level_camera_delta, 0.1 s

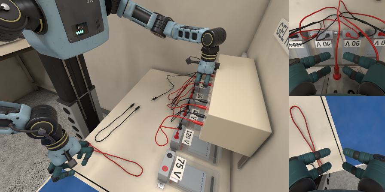R -235 492 228, 13 99 -7, -69 4 -72, 23, tips 19 -20 109, 19 20 109, -19 20 109, -19 -20 109. L 268 393 562, 3 100 -2, 47 0 88, 24, tips 19 20 109, 19 -20 109, -19 -20 109, -19 20 109. Base. Camera 580, -1 63 78, 100 2 0

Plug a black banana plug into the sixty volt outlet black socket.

R501503499500500500501t500500500i500500500m500500500r500500500 L483474509500504500499t500500500i500500500m500500500r500500500 B500500500
